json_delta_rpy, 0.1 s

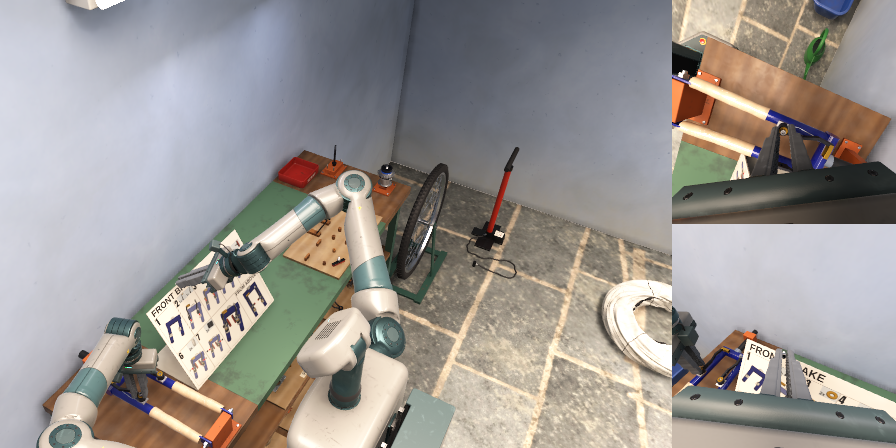R 664 -202 321, 79 24 -56, 30 -95 1, 8. L 632 55 131, 0 0 -100, 85 53 0, 17. Base. Camera -189 647 1568, 31 -68 -66, -88 -46 6

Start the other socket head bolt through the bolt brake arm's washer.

{"right": {"position": {"x": -1.7, "y": 9.5, "z": -2.3}, "rotation": {"roll": -3.1, "pitch": 0.8, "yaw": 5.1}, "grip": 0.00}, "left": {"position": {"x": 2.5, "y": 2.0, "z": 9.5}, "rotation": {"roll": 0.1, "pitch": 0.0, "yaw": 6.5}, "grip": 0.15}}
